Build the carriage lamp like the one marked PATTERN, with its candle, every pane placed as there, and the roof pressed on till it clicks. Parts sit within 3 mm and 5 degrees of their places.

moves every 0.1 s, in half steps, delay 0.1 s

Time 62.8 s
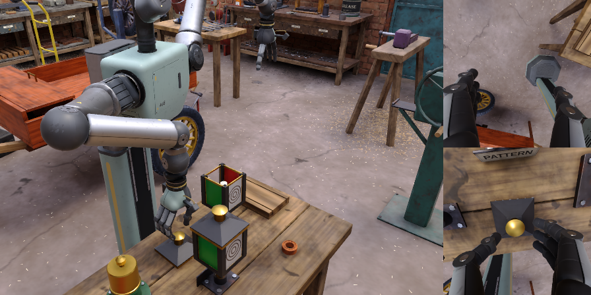C530 R462691464495600495430493429055t500463645i523536647m500536647r477535647e410589431 L548616640500600500455500411126t500576645i523426647m500426647r477426647e480538675

R500502502
hold
hold
R500514502
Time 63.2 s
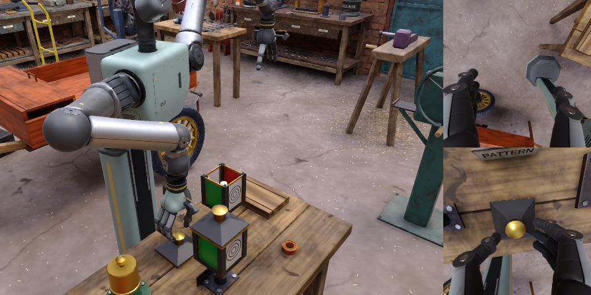C530 R463692464495600495430493429055t500463645i523536647m500536647r477535647e411590431 L549616641500600500455500411126t500576645i523426647m500426647r477426647e480538675

R499530504500500498500
R498538502e503528494
R498536502t500502500i500498500m500498500r500498500e503530494
R498528502t500505500i500495500m500495500r500495500e507522497
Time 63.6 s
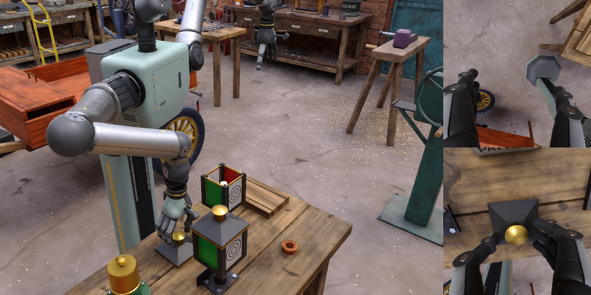C530 R463699464495600495430493429055t500463645i523536647m500536647r477535647e412593431 L549616641500600500455500411126t500576645i523426647m500426647r477426647e480538675

R498516502e504514499
R498506500t500505500i500495500m500495500r500495500e502510500
Rt500505500i500495500m500495500r500494500
Rt500505500i500495500m500495500r500494500
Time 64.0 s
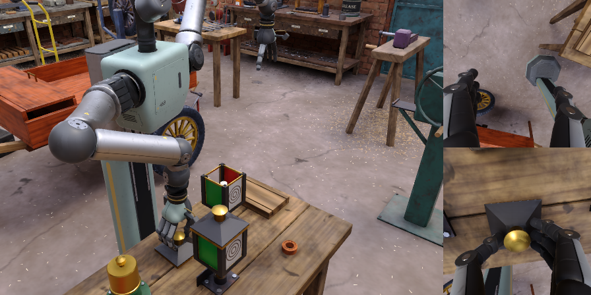C530 R463702464496600495430493429046t500467645i523531647m500531647r477530647e413597430 L549616641500600500455500411126t500576645i523426647m500426647r477426647e480538675

R500498502t500505500i500495500m500495500r500494500
Rt500505500i500494500m500495500r500494500
Rt500506500i500495500m500495500r500494500
Rt500506500i500495500m500495500r500494500
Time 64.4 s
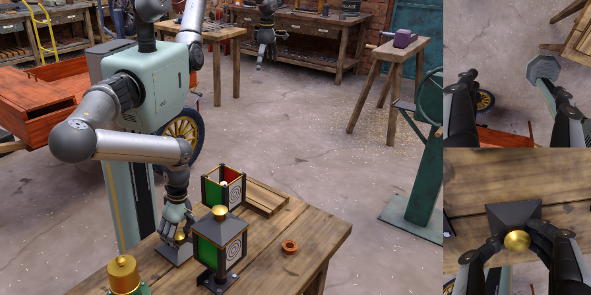C530 R463702464496600495430494429035t500472645i523525647m500525647r477523647e413597430 L549616641500600500455500411126t500576645i523426647m500426647r477426647e480538675

Rt500506500i500494500m500495500r500494500
Rt500506500i500495500m500495500r500494500
Rt500501500i500494500m500499500r500494500
Ri500494500r500494500
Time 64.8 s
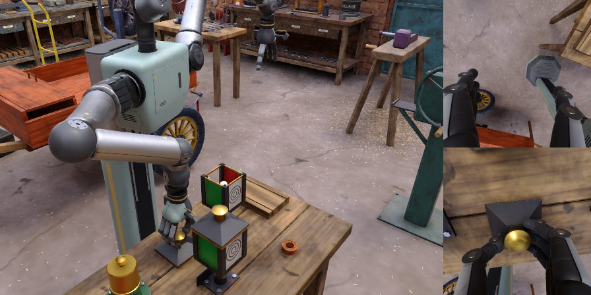C530 R463702465496600495430494429027t500477646i523519647m500522647r477517647e413597430 L549616641500600500455500411126t500576645i523426647m500426647r477426647e480538675

Ri500494500r500494500
Ri500494500r500494500
R498492500i500494500r500494500e500492500 L498490502e502492498
R498478500i500494500r500494500e500480500 L498478502e502478498
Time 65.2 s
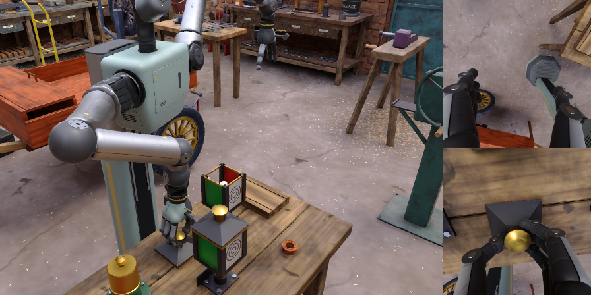C530 R463702464496600495430494429028t500476646i523512647m500522647r477510647e413597430 L549616641500600500455500411126t500576645i523426647m500426647r477426647e480538675

R498464502i500494499r500495499e502466500 L498464502e502464498
R498452502t500502499i500499499r500499499e500456500 L498452502e501456496
R498444502t500516495i500494497m500491498r500494497e498454500 L498446502e499454494
R498448502t500529487i500488494m500484495r500488494e500456500 L498452502e501456496
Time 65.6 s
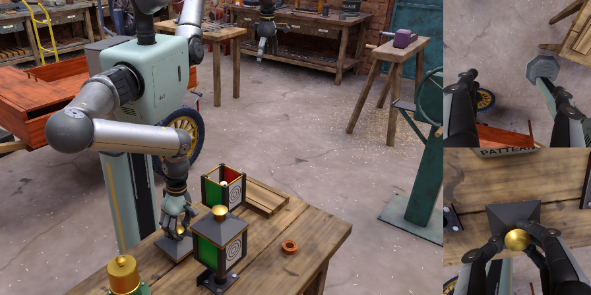C530 R463694464496600495430494429029t500476645i523507646m500522647r477507647e413590430 L549607641500600500455500411126t500576645i523426647m500426647r477426647e480531675

R500456500t500536481i500483492m500479492r500482491e502458500 L498458502e504458499
R500456500m500477491e502458500 L498458500e504458499
R500458502m500475490e502458500 L498460500e502458498
R498458502r500487494e502458500 L498460502e502460498
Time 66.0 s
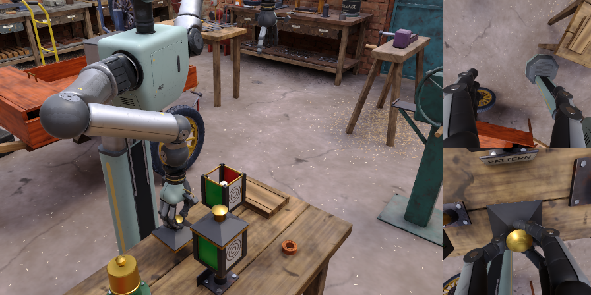C530 R463684464496600495430494429023t500482644i523503644m500523647r477502644e412581430 L549597641500600500455500411126t500576645i523426647m500426647r477426647e479522675

R498458502i500488494e502460500 L497460504e502460500
R498458502e502460500 L498460502e504460501
R498462500e504460501 L498462502e504460501
R500470500e506462499 L498470502e507464505
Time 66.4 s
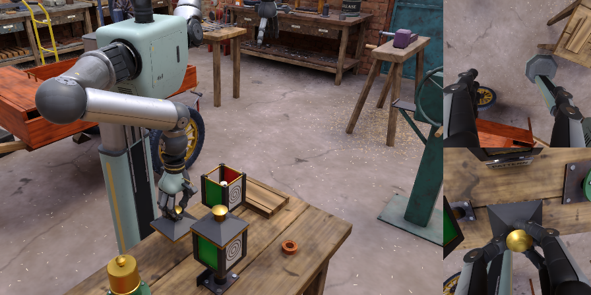C530 R462675465496600495430494429023t500482644i523503644m500522647r477502645e412572430 L549589641500600500455500411126t500576645i523426647m500426647r477426647e479513675

R500482502e506476499 L498484502e507478505
hold
L498498502
R498496500
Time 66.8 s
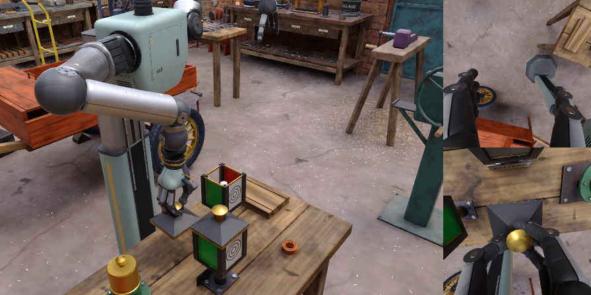C530 R463673465496600495430494429023t500482644i523503644m500522647r477502645e413567430 L549586641500600500455500411126t500576645i523426647m500426647r477426647e480508676

hold
hold
R498484502
R498464502i500489495m500474490r500488495
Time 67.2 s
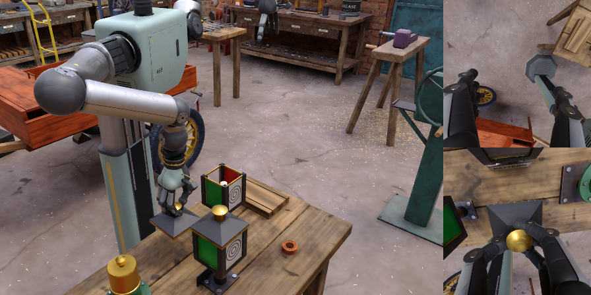C530 R463672464496600495430494429023t500482644i523503644m500522647r477502645e413567430 L549586641500600500455500411126t500576645i523426647m500426647r477426647e480508676

R503438507
R509412509
R521402520500498500500
R535408532e537440510
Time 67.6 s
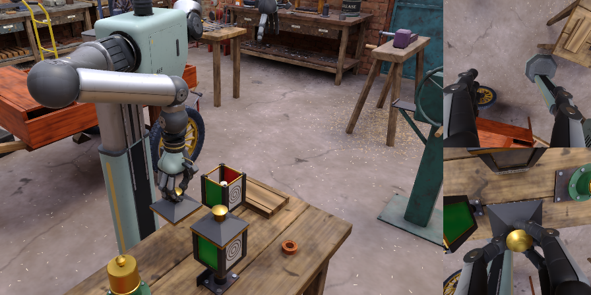C530 R464657466496600495430494428023t500482644i523503645m500522647r477502645e410563431 L549586641500600500455500411126t500576645i523426647m500426647r477426647e480508676

R552424543500498500500e566420521
R566440553500498500500e587422528
R573460560e598442532
R579474563502498500500e602458536
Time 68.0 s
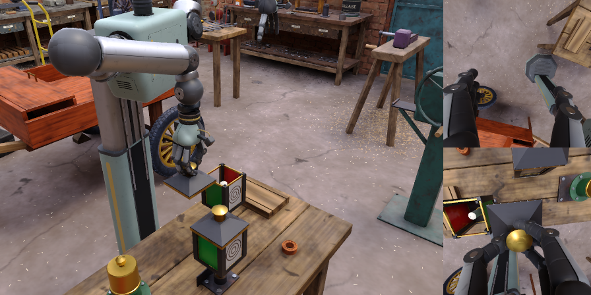C530 R477643475496600495432494427023t500482644i523503645m500522647r477502645e423548435 L549586641500600500455500411126t500576645i523426647m500426647r477426647e480508675

R579490563e603474541
R577502563500498498500e601486542
R564510553500498498500e585498538
R545518538m500473489r500489494e560508528
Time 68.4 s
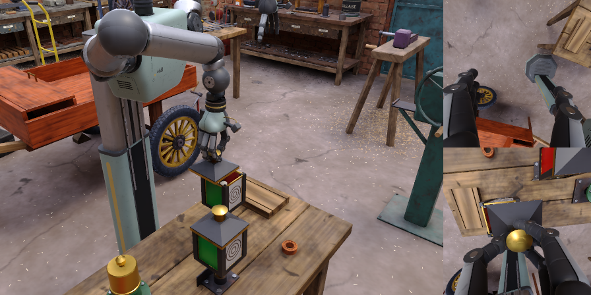C530 R494642489496600495433494426023t500482644i523503645m500522647r477502645e446541444 L549586641500600500455500411126t500576645i523426647m500426647r477426647e480508676

R525520520e536510516
R507514505500498498500
R496506499
R494502499
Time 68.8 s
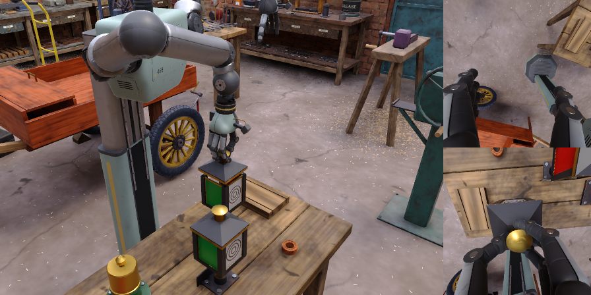C530 R499646493496600495433494426023t500482644i523503645m500522647r477502645e455542448 L549586641500600500455500411126t500576645i523426647m500426647r477426647e480508676

R496502499
hold
hold
R498498500
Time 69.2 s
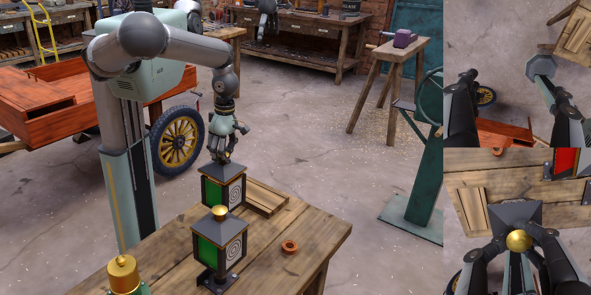C530 R499646493497600495433494426023t500482644i523503645m500522647r477502645e455543448 L549586641500600500455500411126t500576645i523426647m500426647r477426647e480508676

hold
Ri500490495m500473488r500490495
hold
R498500500
R500506502498502500500
R500508502496502497500
R500508502494500497500
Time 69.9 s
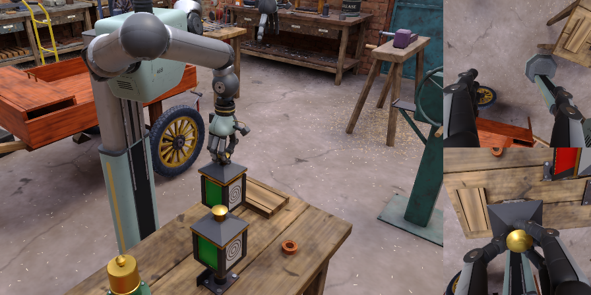C530 R499647493497600494433493426023t500482644i523503645m500523646r477502645e456543448 L549586641500600500455500411126t500576645i523426647m500426647r477426647e480508676

R498508502
R498508502498500500500
R498508500
R498506500
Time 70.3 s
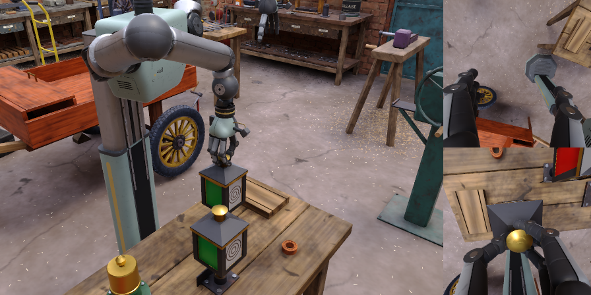C530 R499650494498600492433492426023t500482644i523503645m500523646r477502645e458544449 L549586641500600500455500411126t500576645i523426647m500426647r477426647e480508676

R498504500
R496502499
R496504499i500490496m500472488r500491496
R498506500
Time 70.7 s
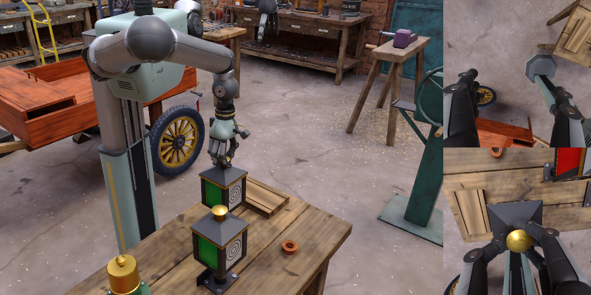C530 R499651493498600492433492426023t500482644i523503645m500523646r477502645e459545449 L549586641500600500455500411126t500576645i523426647m500426647r477426647e480508676

R498504500
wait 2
R496506499
R496512499
R496518499
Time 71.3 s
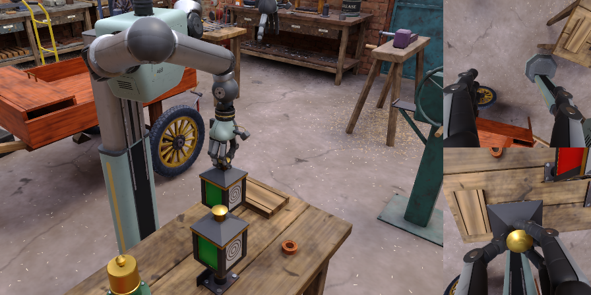C530 R500652494498600492433493426023t500482643i523503645m500523646r477502645e459546449 L549586641500600500455500411126t500576645i523426647m500426647r477426647e480508676

R496524499
R496528499i500487492m500477493r500486492
R494530497
hold
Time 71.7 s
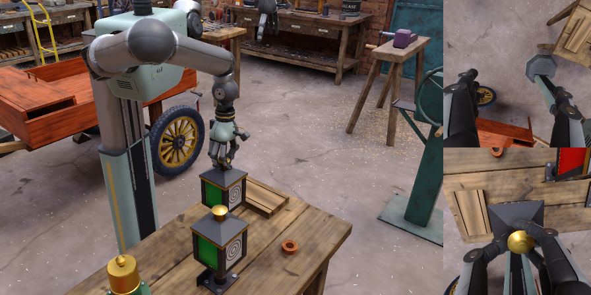C530 R500653494499600492433493426023t500484642i523501644m500525646r477501644e460547449 L548586641500600499455500411126t500576645i523426647m500426647r477426647e480508675

Ri500489495r500487494
hold
hold
R492516497
R492508497
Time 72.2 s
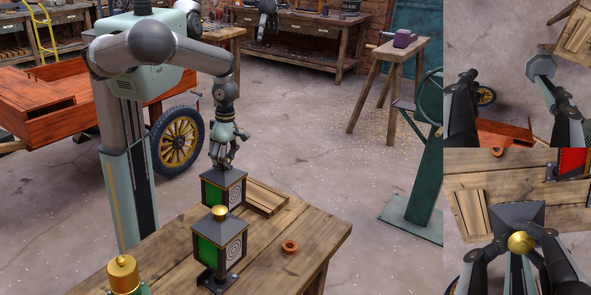C530 R500653494499600492433493426023t500485641i523501643m500525646r477501643e459547449 L549586641500600499455500411126t500576645i523426647m500426647r477426647e480508675

R492498497
R492492497
R494492497
R494492497
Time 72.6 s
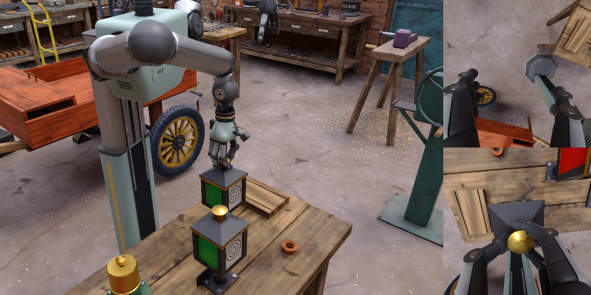C530 R500653494498600493433493426023t500484642i523501644m500525647r477501644e459547449 L549586641500600500455500411126t500576645i523426647m500426647r477426647e480508675

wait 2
R494494497
R494498497t500522489i500492496m500481495r500490495
Rt500508497i500497499m500494499r500496499
R494498497t500499500i500500501m500500501r500500501
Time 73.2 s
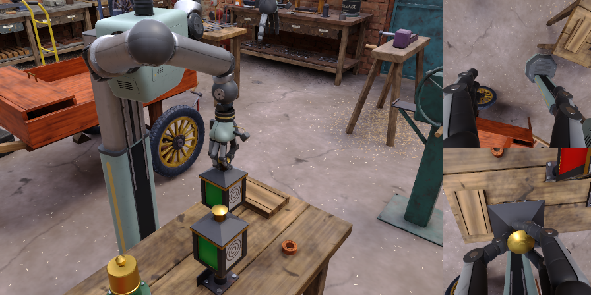C530 R500653494499600493433494426023t500484642i523501644m500525647r477501644e459547449 L549586641500600500455500411126t500576645i523426647m500426647r477426647e480508676

Ri500501500m500501500r500501500
hold
Rt500500499i500501499m500501499r500502499
Rt500498500i500503500m500503500r500504500
Rt500492501i500512501m500506500r500512501
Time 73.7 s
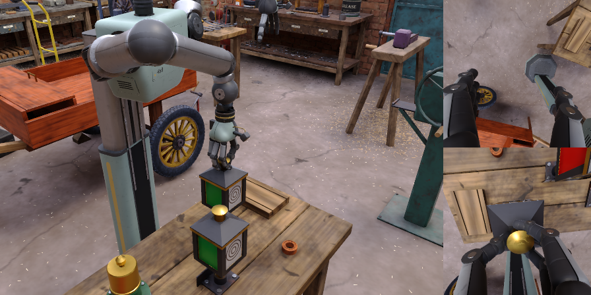C530 R500653494498600492433493426028t500481642i523503644m500527647r477502644e459547449 L549586641500600500455500411126t500576645i523426647m500426647r477426647e480508676

Rt500485502i500522501m500509500r500522502
Rt500480502i500532501m500511500r500530501
Ri500525501m500512500r500525501
Rt500489501i500515501r500516501
